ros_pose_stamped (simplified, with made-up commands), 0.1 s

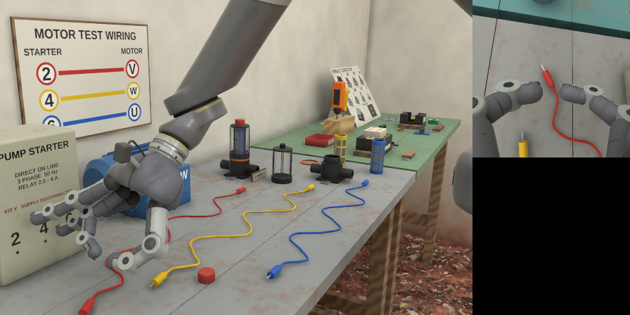R 536 470 70, 3 68 -74, 98 12 15, 19, tips 0 -22 157, 30 123 159, 0 20 160, -30 125 157. Base. Camera 21 794 372, 62 -75 -25, -77 -64 1
pose: {position: {x: 0.5361, y: 0.4701, z: 0.0696}, orientation: {x: -0.595, y: -0.717, z: -0.289, w: 0.219}}
gripper: {position: 0.0191}
thumb: {thumb_x: 0.0000, thumb_y: -0.0222, thumb_z: 0.1574}
index: {index_x: 0.0303, index_y: 0.1225, index_z: 0.1590}
middle: {middle_x: 0.0000, middle_y: 0.0202, middle_z: 0.1601}
ring: {ring_x: -0.0303, ring_y: 0.1247, ring_z: 0.1568}
base: {forward: 0.0000, left: 0.0000, turn_left: 0.000}

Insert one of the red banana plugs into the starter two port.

pose: {position: {x: 0.5378, y: 0.4744, z: 0.0635}, orientation: {x: -0.557, y: -0.746, z: -0.278, w: 0.238}}
gripper: {position: 0.0198}
thumb: {thumb_x: 0.0000, thumb_y: -0.0220, thumb_z: 0.1576}
index: {index_x: 0.0303, index_y: 0.1250, index_z: 0.1566}
middle: {middle_x: 0.0000, middle_y: 0.0209, middle_z: 0.1600}
ring: {ring_x: -0.0303, ring_y: 0.1243, ring_z: 0.1572}
base: {forward: -0.0001, left: 0.0000, turn_left: 0.000}
